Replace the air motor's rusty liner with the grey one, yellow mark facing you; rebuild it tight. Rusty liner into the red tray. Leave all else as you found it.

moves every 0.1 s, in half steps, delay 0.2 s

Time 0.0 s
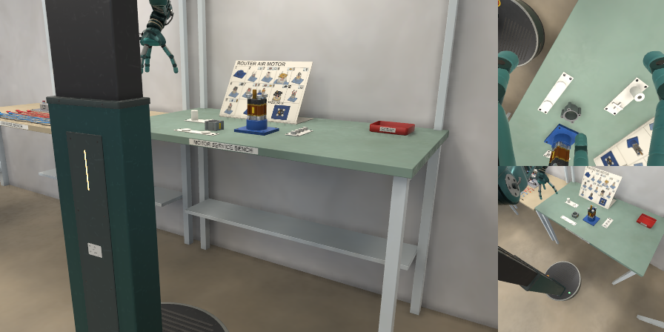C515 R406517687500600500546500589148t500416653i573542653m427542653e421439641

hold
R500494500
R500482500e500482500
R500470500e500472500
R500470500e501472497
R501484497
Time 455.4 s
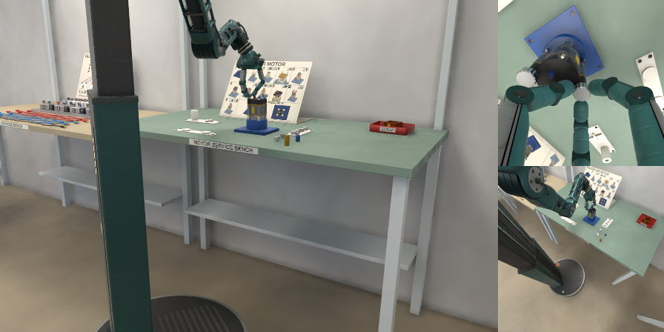C515 R501538670499600500400499492020t500482651i517510652m485509651e466494606

R502504499501428497500m501499502
Rt500498501m500500501
R502502499500502500500t500505498i493496497m506497497
R502502499500516500500t500510496i487492493m512493493
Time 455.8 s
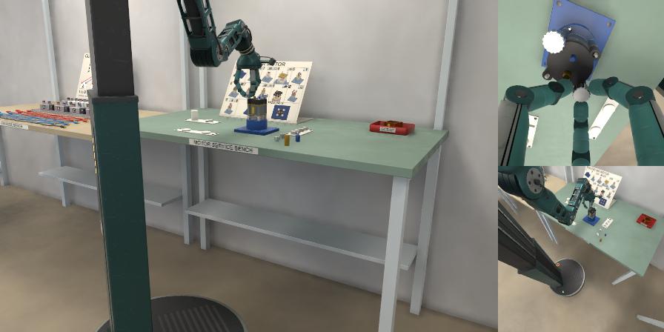C515 R501538669500600500433500425022t500481652i517510652m484509653e467499597

R500502500499556503500t500513495i484491491m515491491
R500500500499596503500t500506497i490494495m510494494
R500500500500620500500t500506497m510494494
R500500500499626498500t500507496i488494494m512493493
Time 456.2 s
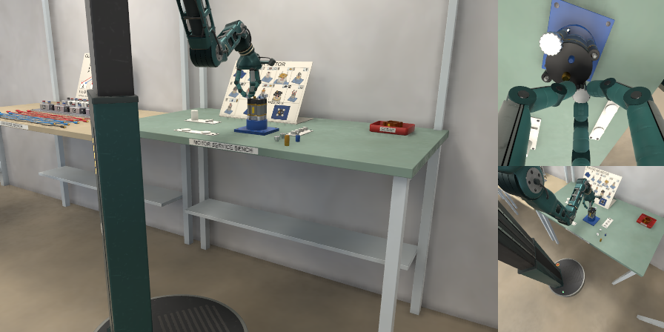C515 R501538669500600500429500430016t500484651i514508651m486508652e466499598

R499500503499628498500t500509496i487493493m514492492
R501500502499618498500t500507497i489494495m511494494
R500498500499570498500t500502499i496498498m504498498
R501498502500512500500t500499500i501500500m499500500
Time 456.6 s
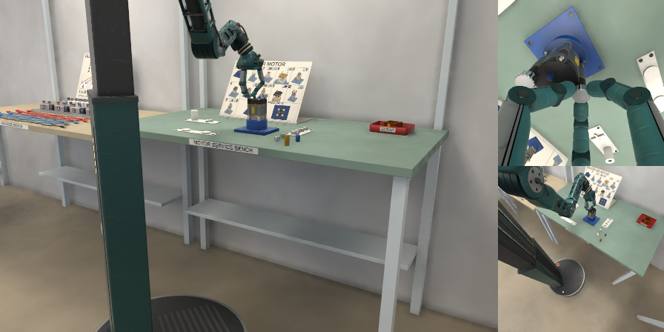C515 R501539669500600500402500517016t500484651i514508651m486508651e466492609

R501498502501448502500t500498500i501501500m499501500
R500496500501402502500m499501500
R499496498500378500500
R499498498500374500500
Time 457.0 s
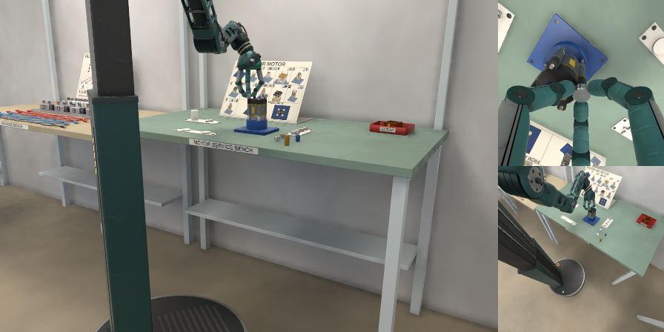C515 R501538670500600500406500533020t500482651i516509652m485509651e467490612

R500502500500374500500
R502502499502382499500t500497501i499500501m501500501
R502502499502426499500t500499501i499499500m501499500
R502502499502474499500t500505498i492496496m507496496
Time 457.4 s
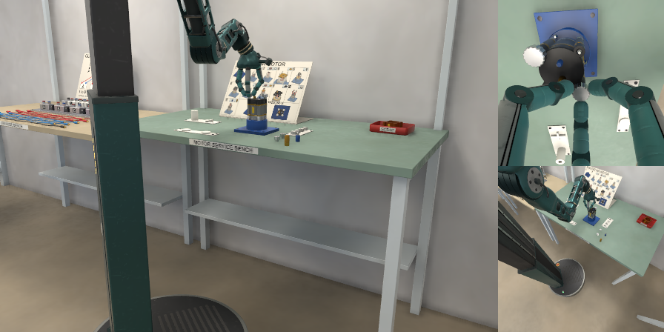C515 R501538669500600499414499450021t500481651i516509652m484509651e466498601

R500502500500502500500t500510496i487492493m513492493
R500502500500516500500t500510495i486492492m514492492
R500500500500554500500t500508496
R500500500500596500500
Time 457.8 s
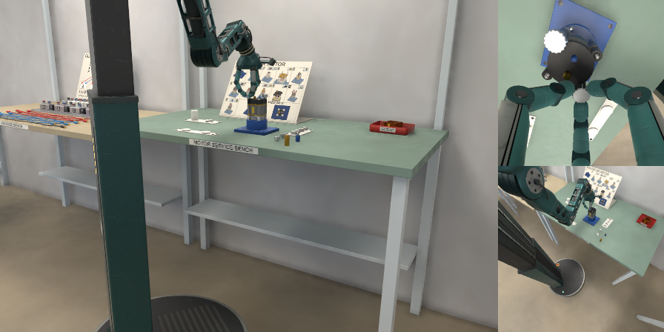C515 R501538669500600500434500425017t500483651i515509651m485508651e467499597

R500500500500622500500
R500500500500626500500
R501500502500626500500
R501500502499618498500
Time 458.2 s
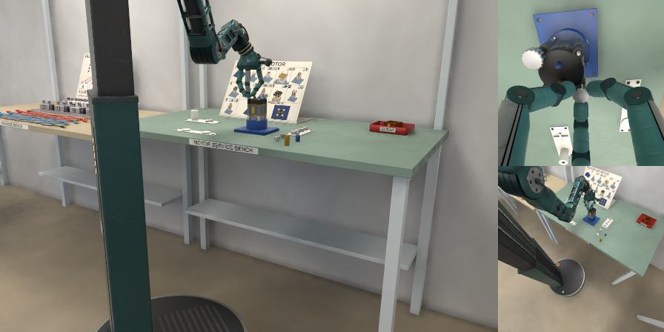C515 R501538669499600500404500473016t500483650i514508651m486508651e466496603

R500500500499578498500
hold
hold
hold
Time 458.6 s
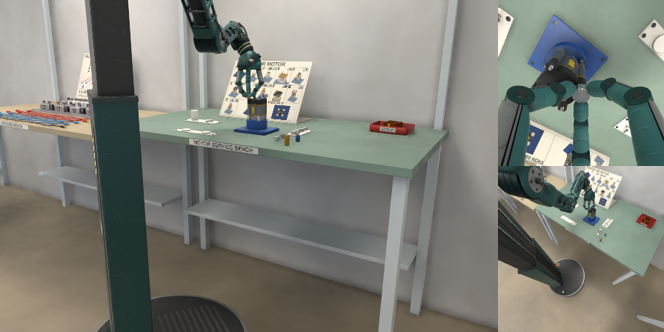C515 R501538669501600500412501547016t500483650i514508651m486508651e467488614

R500500500500494500500t500505498i492495496m508496496
R501500502500482500500t500501500i499499500m502499500
R501498502501442502500t500499500i501500500m499500500
R500496500501402502500
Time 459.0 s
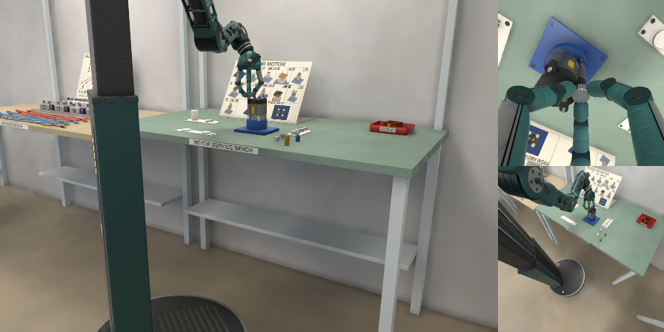C515 R501538669501600500413500549016t500483650i515508651m486508651e468488614

R499496498500378500500
R499498498499374498500
R501500497502374499500
R502502499502382499500t500496502i502501501m500500502
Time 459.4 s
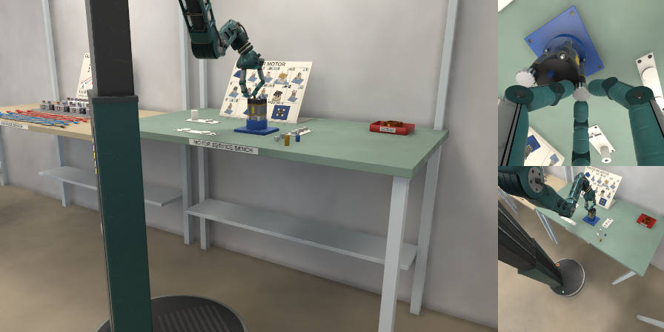C515 R501538669499600500400499491020t500482651i516509651m485509651e466494606

R502502499502426499500t500499501i499500500m501500500
R502504499502474499500t500504499i493496497m507496497
R502504499500502500500t500511495i486492493m513492492
R500502500500516500500t500511495i485492492m514492492
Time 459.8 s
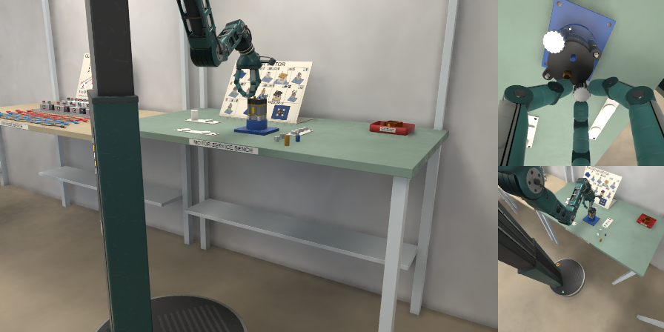C515 R501538669500600500434500425022t500480652i517510652m484509652e467499597

R500500500500556500500t500508496m514492492
R500500500500598500500
R500500500498620501500
R501500502500626500500
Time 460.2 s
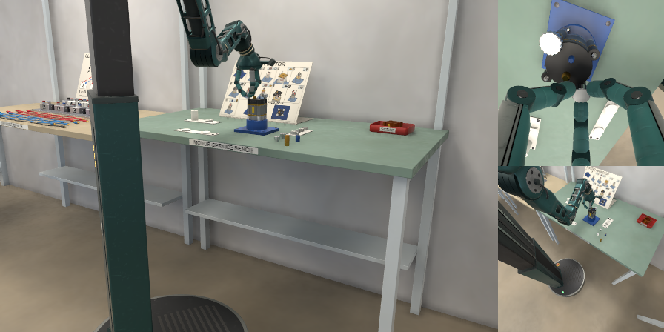C515 R501538669500600500423500436016t500484650i514508651m486508651e466499598

R501500502500626500500i487493493
R501500502499618498500t500506498i490494495m510494495
R500500500497572499500t500502499i496498498m503498498
R501498502498514501500t500499500i501500500m499500500
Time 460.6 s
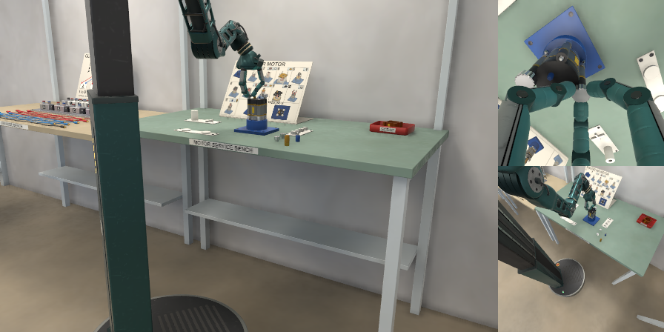C515 R501538669500600501401500517016t500484650i514508651m486508651e466492609

R501498502501448502500t500499500
R500496500501400502500
R499496498500376500500
R501498497502374499500
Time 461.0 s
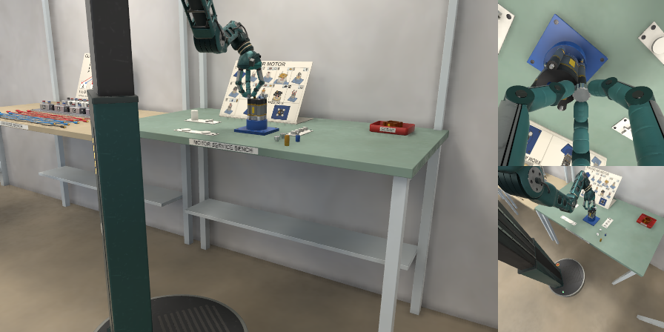C515 R501538670500600500406500534019t500482651i516510651m485509651e467489612

R499502498502374499500
R502504499502382499500t500499501i499500500
R503504501502426499500t500504499i494496498m506496498
Rt500509496i488493494m512493494
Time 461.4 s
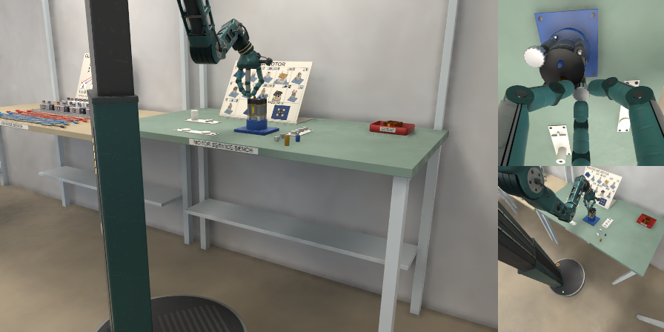C515 R501538669500600500414500450020t500482651i516509651m485509651e466498600

R499502498500502500500t500510495i486492492m514492492
R500502500500516500500t500506497i489494494m511493494
R500502500501554502500
R499502498501596502500
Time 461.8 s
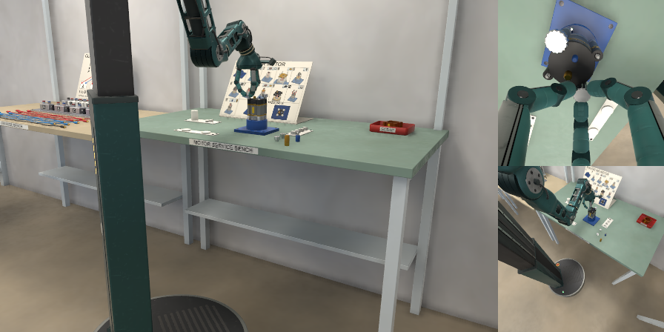C515 R501538669500600500434500425016t500484650i515509651m486508651e467499597

R500502500498622501500t500507497i487493493m513493493
R500502500498626501500
R498502501499626498500
R498500501499618498500
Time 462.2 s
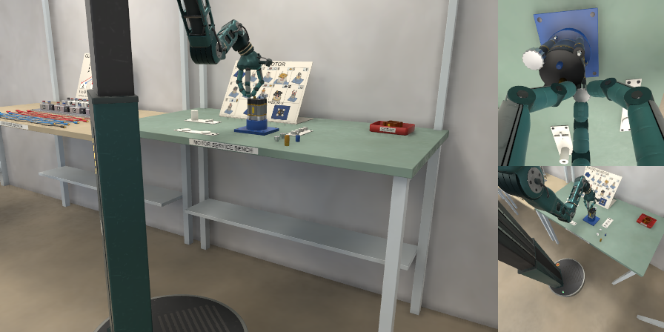C515 R501538669499600500404499473016t500484650i515508651m486508651e466496603

R500500500497578499500
R500500500498532501500
hold
hold
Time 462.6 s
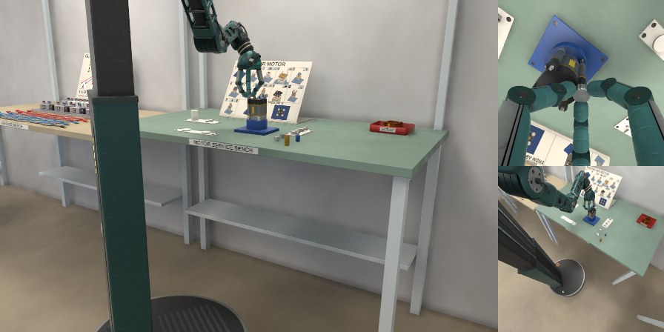C515 R501538669501600500412501547016t500484650i515509651m486508651e468488614

R500500500501492502500i488493494m512493494
R501500502501480502500t500503499i495497498m506497498
R499498503500442500500t500499500i501500500m499500500
R498498501500402500500t500499500
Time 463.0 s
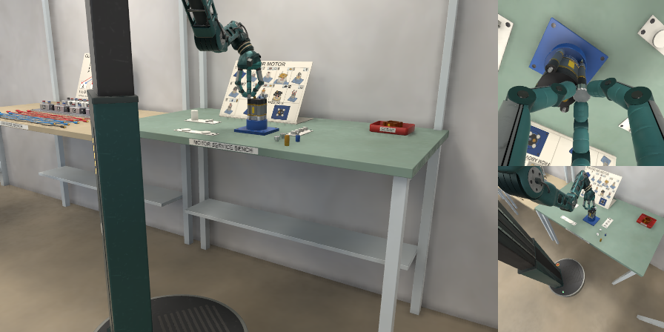C515 R501538669500600500412500548016t500484650i515509651m486508651e468487615

R497498499502378499500
R501498497502374499500
R502500499502374499500
R502502499502382499500t500497501i500500501m499500501
